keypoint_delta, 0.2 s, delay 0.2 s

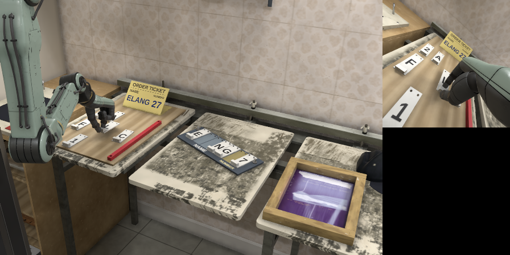R -338 744 1433, 3 100 5, 49 -6 87, 0, tips 20 42 148, 22 69 150, 8 53 80, -13 49 71. Base. Camera 800, 1 46 89, 100 -1 0

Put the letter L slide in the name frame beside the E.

R500496500501500500501500500t501507498i501493498m500501497r499502497 B500500500
